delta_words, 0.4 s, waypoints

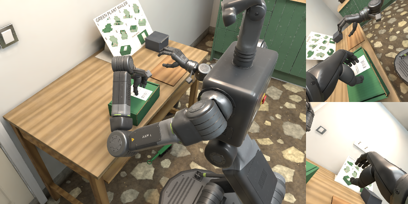R 49 775 1141, -79 42 44, -37 -91 21, 45, tips 15 17 124, 21 77 125, 4 77 125, -12 78 122, -27 80 109. L -63 782 914, -1 100 -2, -43 -2 -90, 47, tips 15 -16 124, 21 -78 125, 4 -79 126, -13 -78 122, -28 -81 109. Base. Camera 1767, 0 69 73, 100 0 0

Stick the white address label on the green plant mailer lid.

R near 1 tipaway 0 open 1t500499500i500500500m500500500r500501500l500500500 L left 40 up 30 near 90 tipaway 0 open 1t500500500i500500500m500500500r500500500l500500499 B500500500
